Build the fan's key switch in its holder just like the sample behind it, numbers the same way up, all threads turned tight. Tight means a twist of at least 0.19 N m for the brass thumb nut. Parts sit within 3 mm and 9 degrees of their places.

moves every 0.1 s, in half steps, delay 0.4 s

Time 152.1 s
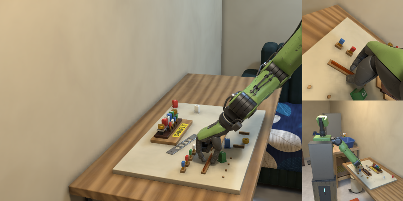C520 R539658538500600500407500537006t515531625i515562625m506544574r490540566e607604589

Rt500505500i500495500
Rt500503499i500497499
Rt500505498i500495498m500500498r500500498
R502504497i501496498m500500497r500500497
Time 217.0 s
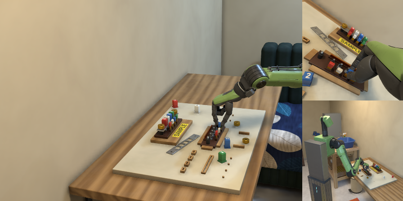C520 R558648591491600503408491539000t515539625i516558626m507544568r490541561e654610609

R502512498
R502512496
Rt501505499i501493498
R500506496500500500500
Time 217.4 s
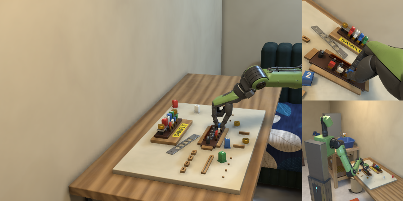C520 R558650591491600502408491539000t515539625i516558626m507544568r490541561e654610609

hold
hold
Rt501505499i501496499
Rt500502500i500499500
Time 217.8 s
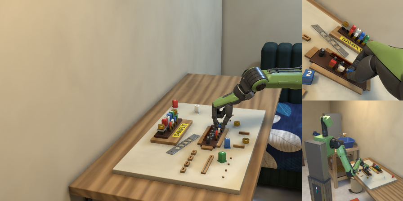C520 R558651591491600502408491539000t515538625i516557626m507544568r490541561e654611609

R500502496t500499500i500501500
Rt500497500i500502500
Rt500496499i500503499
R502504498t500495500i499504500
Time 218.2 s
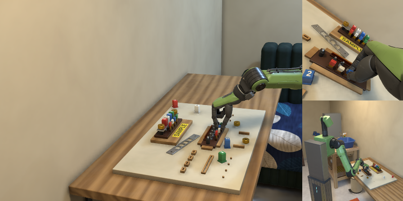C520 R558651591491600502408491539000t515538625i516557626m507543568r490541561e654611608

Rt500495500i499504500m500500502r500499502
Rt500497500i499502500r500499504
Rm500500502
Rm500500502r500500503
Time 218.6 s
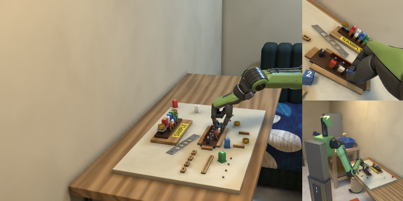C520 R558651591491600502408491539002t515535625i516560626m507543568r490541561e654611608

R500502496m500500502
R500496496m500500502
R500486496502502502500m500500502
R502470496502500504500m499500502
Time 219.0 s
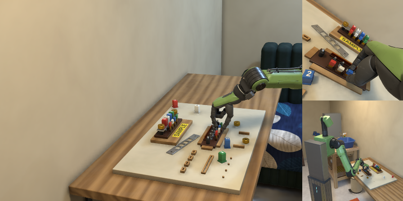C520 R558651591491600502408491539007t515531625i515562626m507543570r490540565e654610609

R502462496504498506500
R502476496
R502494496
hold
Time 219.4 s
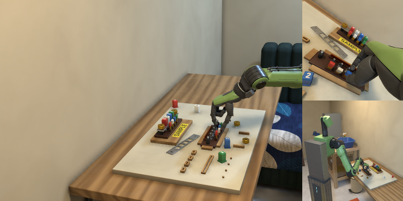C520 R558648591490600503409490539007t515531625i515562626m507543573r490540566e654610609

hold
hold
hold
hold
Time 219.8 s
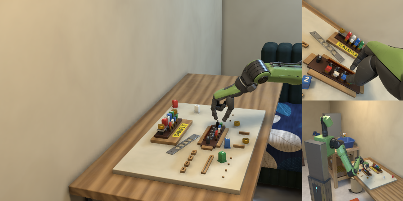C520 R558643591488599504408488538007t515531625i515562626m506543574r490540566e653608612

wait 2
R502502496
R502490496e498486500
R500474498e498468500
R500460498e498456500
R500450496e496454502
R500450496e496454502
R500456498e496454500
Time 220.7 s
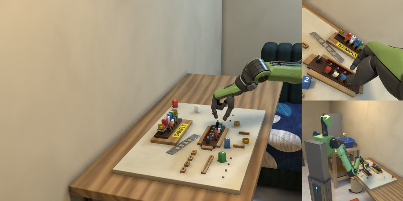C520 R558641591488599504408488538007t515531625i515562626m506543574r490540566e653607612

R500460498e498456500
R502460498e498456500
R502462496e500456500
R502472496e502458496
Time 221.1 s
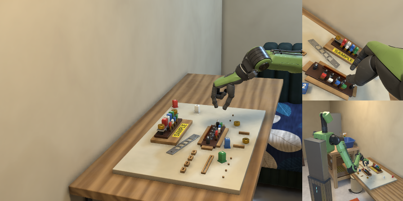C520 R558630591488599504409487539007t515531625i515562626m506543574r490540566e653598612

R500488498e500476498
R500500498
hold
hold
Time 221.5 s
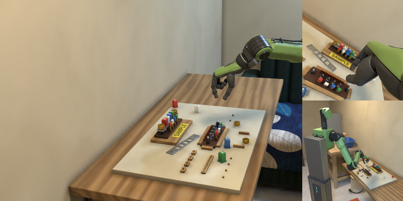C520 R558620591488599504409488538007t515531625i515562626m506543574r490540566e653587612

hold
R503526476500490498500t500496500i500504500
R504550454498482494500t500493500i500507500
R504562442498478494500
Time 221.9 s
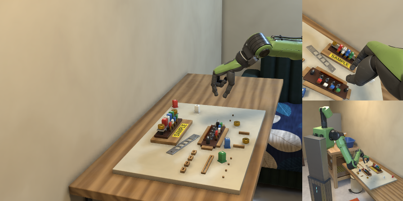C520 R558619591488599504408488538007t515531625i515562626m506543574r490540566e653584612

R504566438498476494500
R506568436500474494500
R508568436500476494500
R508560442500478496500
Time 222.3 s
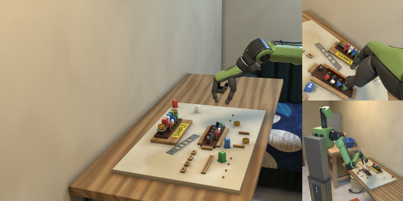C520 R559626585491600502405491531013t515527625i515567626m506543574r490540566e655588607

R506548452500482498500
R503528472
R502512488500496500500
hold
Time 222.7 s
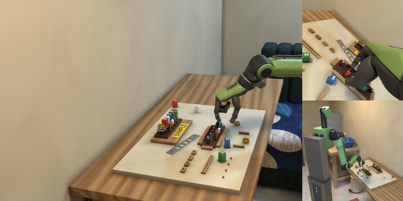C520 R560639573495600501401495513017t515525625i515569626m506543574r490540566e658594592

hold
hold
hold
R500500498
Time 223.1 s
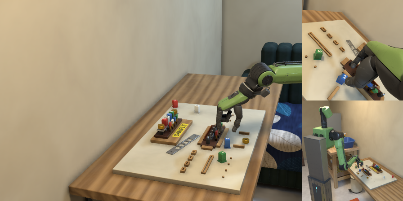C520 R561644568495600501400495506017t515524625i515569626m506543574r490540566e658596586

R500500500
hold
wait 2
R500528498500502496500
R498550500500502492500
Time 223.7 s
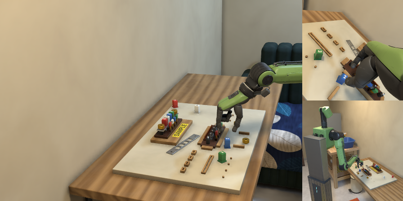C520 R561644568495600501400495506017t515524625i515569626m506543574r490540566e659596586

R498550500500502494500
R498538500
R500522498
R500508498500500500500
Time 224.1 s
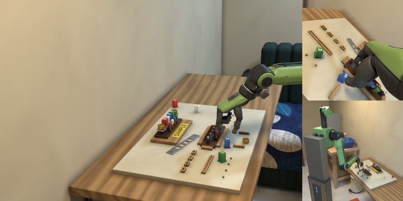C520 R561648568498600501400498507017t515524625i515569626m506543574r490540566e658596585

hold
hold
hold
hold
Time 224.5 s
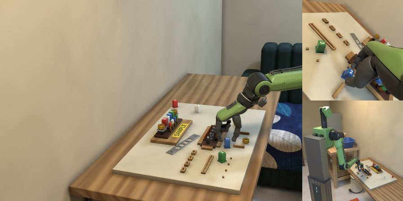C520 R561654568500600500400500507017t515524625i515569626m506543574r490540566e656597583

hold
R500504500
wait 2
R500502498
Rt500507500i500494500
hold
Rt500507500i500493500
Rt500506499i500493499
Rt500506500i501493500
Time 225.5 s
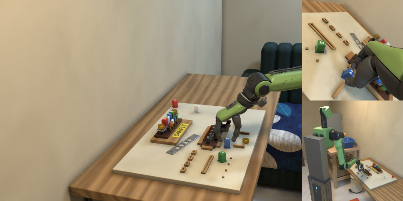C520 R561654568500600500400500507017t515524625i515569626m506543574r490540566e656597583

Rt500503499i500496499
Rt501505498i501494498m500500498r500500498
Rm501500497r500500497
R500502498i501496498
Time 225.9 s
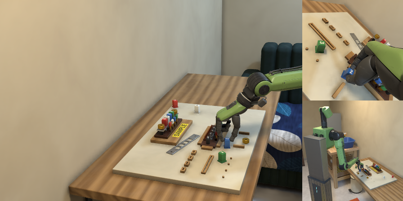C520 R561654568500600500400500507006t515532625i515562626m506543574r490540566e656597583

R500494498t500505499m500500497r500500497
R500484498
R502476498502500502500
R502474498502498504500m500500498r500501499
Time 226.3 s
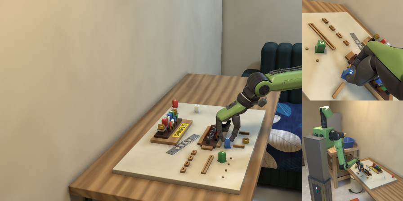C520 R561654568500600500400500507006t515531624i516561626m506544573r490540564e656597583

R502482498500498504500
hold
hold
hold
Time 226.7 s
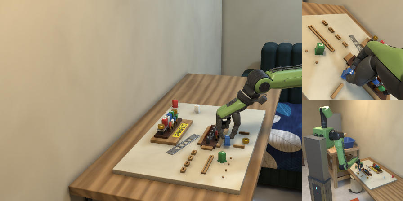C520 R561650568499600501400499507006t515532625i516561625m506544570r490540561e657597584

R496472506500502504500
R495444518502504506500
R487452542502514502500
R478478567502526496500
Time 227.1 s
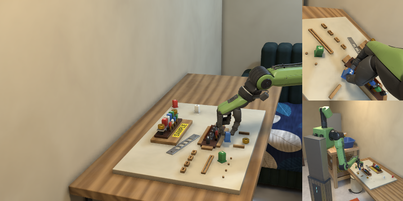C520 R561648568497600501400497506006t515532625i516561625m506544568r490541561e658597585

R473492577502532494500
R472498575500534494500
R476508567500532496500
R482520555498528496500
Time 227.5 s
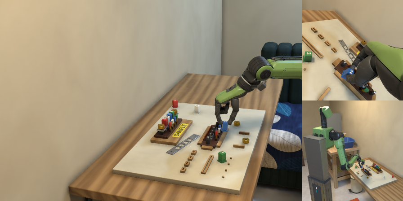C520 R559639575495600503401495514006t515532625i516561625m506544568r490541561e657595591

R491528532498518496500
R496532512498508496500
R498522502
hold
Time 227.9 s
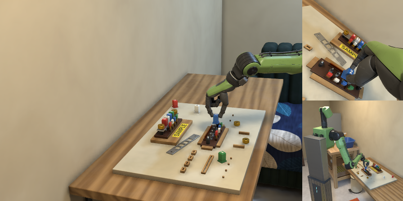C520 R553639590500600503407499537006t515532625i516561625m506544568r490541561e649592599

hold
hold
R502506496500498502500
R502508496t501505499
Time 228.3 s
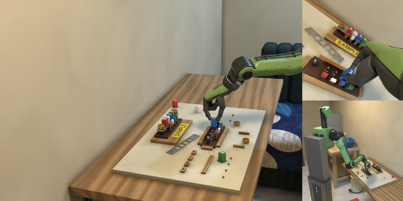C520 R552644593502600501410502543006t515532625i516561625m506544568r490541561e646591599

R502508496500498502500
R500508496
R500510496
R500510496
R500510496500500500500
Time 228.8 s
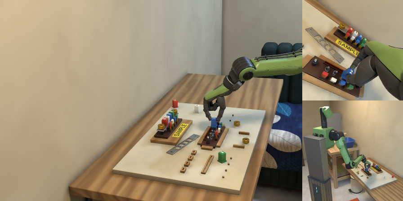C520 R553644593501600501409501542006t515532625i516561625m506544568r490541561e647591599

R500510498
R500510498
R500510498500500500500
R500510496
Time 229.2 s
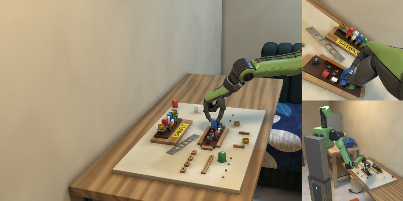C520 R553645593501600501409501541006t515532625i516561625m506544568r490541561e647592599

R500510496
hold
hold
hold
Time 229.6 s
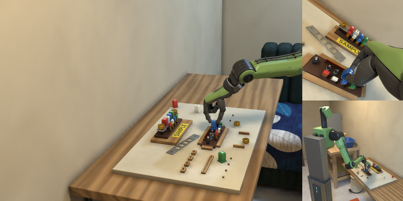C520 R553647593501600501409501541006t515532625i516561625m506544568r490541561e647592599

Rt501503500i500498500
Rt500501500i500499500
Rt500498500i500501500
Rt500497500i500503500
Rt500496500i500504500
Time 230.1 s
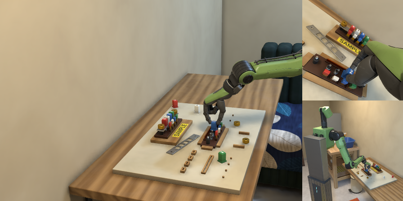C520 R553648593501600500409501541006t515532625i516561625m506544568r490541561e647592598

hold
Rm500500502r500500502
Rr500499503
Ri499500500m500499503r500499504
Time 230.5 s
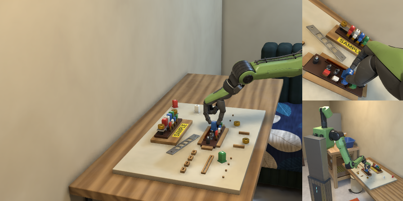C520 R553647593501600500409501541008t515530625i516563626m506544568r490541561e647592598

Ri499500500m500499503
R500498498m500500502r500500502
R500490496m500500502
R500478496502500502500m500501502r500500501
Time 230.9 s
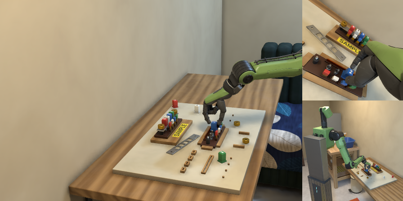C520 R553647593501600500409501541013t515527625i516566626m506544570r490541562e647592598

R502464496504498504500
R502466496
hold
R500500496
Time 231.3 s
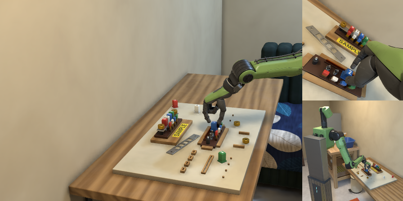C520 R553646593501600501409501541012t515527625i515566626m506543572r490540565e647592599

hold
hold
hold
hold
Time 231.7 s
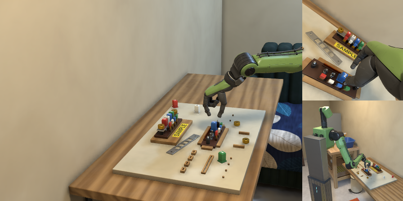C520 R553640593499600503408498540013t515527625i515566626m506544574r490540566e648591601

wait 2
R493490524502516496500t500497500i500503500
R484476553504532492500
R478464573504544490500
R479460581506554490500
R481454587506558492500
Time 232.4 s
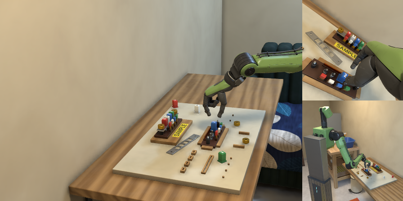C520 R553639594500600503409499541013t515527625i515567626m506544574r490540566e648591601

R483454585506560494500
R487454582506560496500
R489456580504560498500
R489456580504560500500
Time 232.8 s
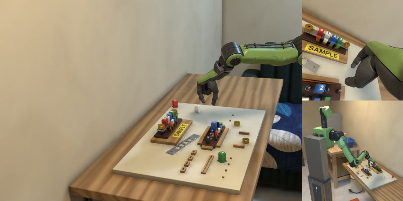C520 R549631610508600504429503570017t515524625i515569626m506544574r490540566e637587606

R491456578504560502500
R492456576504560506500
R494458576504560508500
R498460570504556508500
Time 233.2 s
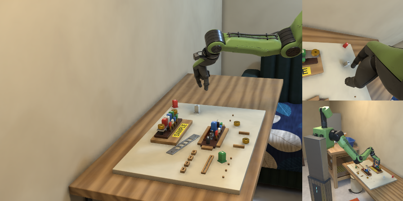C520 R546621627512599502467502594017t515524625i515569626m506544574r490540566e624580610

R500462562504552510500
R502466552504544510500
R501472544502536508500
R503484526502522504500
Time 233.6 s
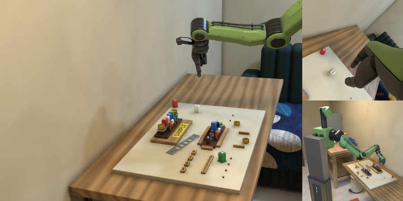C520 R544611644508600500511500599017t515524625i515569626m506544574r490540566e613572612

hold
hold
hold
hold
